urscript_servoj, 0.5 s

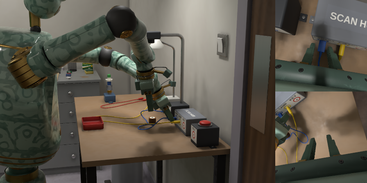R joints 130 18 -126 103 -89 60 -107, 505 -56 146, 17 13 -98, -24 -95 -17, 30. L joints 93 21 -102 82 80 -77 94, 633 96 40, 47 2 -88, 0 -100 -2, 33. Torso joints 280. Base. Camera 191 -1355 503, 19 96 -22, 98 -20 -1
servoj([2.2664, 0.3163, -2.1945, 1.7992, -1.5467, 1.0431, -1.8755]) # right
rq_move(186) # right
servoj([1.6306, 0.3613, -1.7743, 1.4319, 1.3929, -1.3491, 1.6360]) # left
rq_move(179) # left
set_torso([0.280])
set_base([0.000, 0.000, 0.0000])

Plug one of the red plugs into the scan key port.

servoj([2.3454, 0.4655, -2.2090, 1.8118, -1.4977, 1.1293, -2.0704]) # right
servoj([1.7623, 0.5400, -1.7909, 1.7055, 1.4971, -1.4677, 1.7647]) # left
rq_move(188) # left
